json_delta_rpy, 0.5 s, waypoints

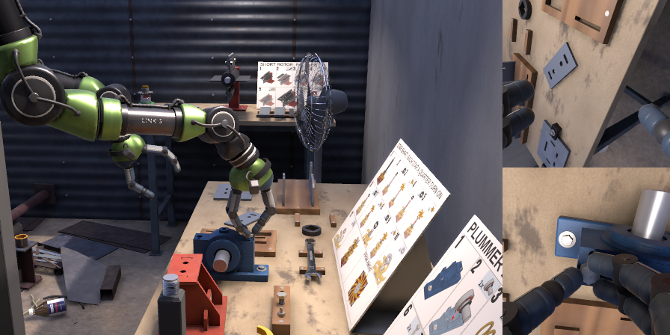R 524 -7 912, -1 0 -100, -97 -24 1, 5, tips 0 -11 145, 12 10 146, -12 12 146. L 280 244 938, 70 14 -70, -68 -19 -71, 80, tips 0 50 145, 12 -48 146, -12 -48 146. Base. Camera 599 -1113 1350, -6 96 -27, 100 7 0

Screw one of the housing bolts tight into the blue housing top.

{"right": {"position": {"x": 0.0, "y": -4.5, "z": -6.0}, "rotation": {"roll": 0.2, "pitch": -0.4, "yaw": -64.0}, "grip": 0.00, "thumb": {"thumb_x": 0.0, "thumb_y": 5.0, "thumb_z": -2.0}, "index": {"index_x": 0.0, "index_y": -4.0, "index_z": -1.0}, "middle": {"middle_x": 0.0, "middle_y": -2.3, "middle_z": -0.1}}, "left": {"position": {"x": 0.9, "y": 0.0, "z": -0.1}, "rotation": {"roll": 0.0, "pitch": 0.1, "yaw": 0.0}, "thumb": {"thumb_x": 0.0, "thumb_y": -0.2, "thumb_z": 0.0}, "index": {"index_x": 0.0, "index_y": -0.3, "index_z": 0.0}, "middle": {"middle_x": 0.0, "middle_y": -0.3, "middle_z": 0.0}}, "base": {"forward": 0.0, "left": 0.1, "turn_left": 0.0}}
